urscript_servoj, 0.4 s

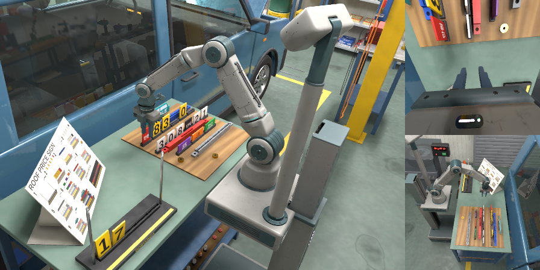R joints 0 34 10 100 -10 47 -74, 574 59 1010, 0 -4 -100, -100 1 0, 28. Torso joints 599. Base. Camera -256 1067 1905, 40 -72 -56, -84 -53 9
servoj([0.0022, 0.5856, 0.1753, 1.7532, -0.1788, 0.8270, -1.2964])
rq_move(189)
set_torso([0.599])
set_base([0.000, 0.000, 0.0000])

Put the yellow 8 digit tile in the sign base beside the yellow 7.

servoj([0.1609, 0.6881, 0.1529, 1.5734, -0.1409, 0.8930, -1.5175])
